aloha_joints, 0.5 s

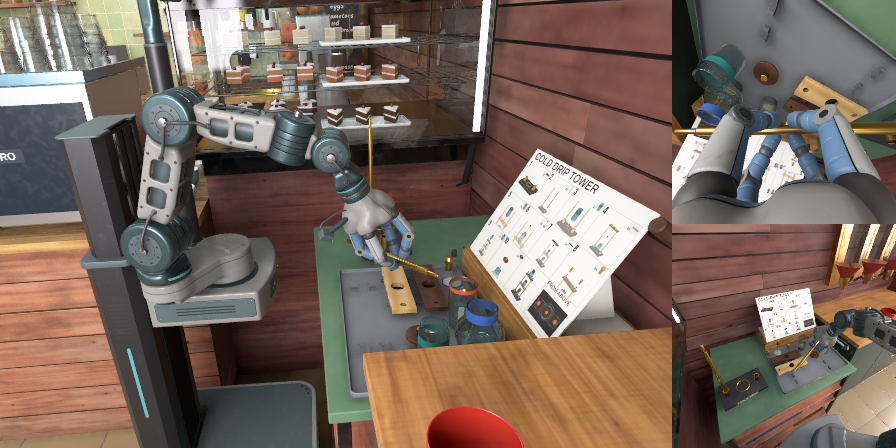R joints 125 -114 12 99 -10 43 -75, 445 -187 172, 45 4 -89, 27 95 17, 18, tips 0 -18 157, 19 0 157, 0 19 157, -19 0 157. Torso joints 472. Camera 300 -1021 625, 3 91 -41, 100 -6 -4
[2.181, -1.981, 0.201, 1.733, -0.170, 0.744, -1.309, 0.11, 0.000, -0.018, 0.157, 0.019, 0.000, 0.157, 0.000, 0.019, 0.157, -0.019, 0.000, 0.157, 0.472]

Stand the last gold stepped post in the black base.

[2.168, -1.950, 0.168, 1.731, -0.347, 0.530, -1.486, 0.02, 0.000, -0.008, 0.152, 0.004, 0.000, 0.149, 0.000, 0.002, 0.148, -0.003, 0.000, 0.149, 0.472]
